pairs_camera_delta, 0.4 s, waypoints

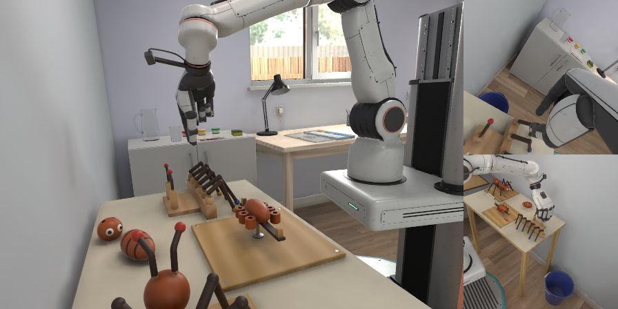R -115 -49 803, 7 98 21, -29 -18 94, 7, tips 21 46 176, 22 86 178, 9 62 106, -14 57 94, -30 56 85. Base. Camera 992, -5 -98 -21

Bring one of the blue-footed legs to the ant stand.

position x=+10 y=+21 z=-13 rotation rx=-0.3 ry=+0.2 rz=+0.5 grip=-1 thumb thumb_x=+0 thumb_y=+0 thumb_z=+0 index index_x=+0 index_y=+1 index_z=+0 middle middle_x=+0 middle_y=+0 middle_z=-1 ring ring_x=+0 ring_y=+0 ring_z=+0 little little_x=+0 little_y=+0 little_z=-1 | base forward=+0 left=+0 turn_left=+0.0
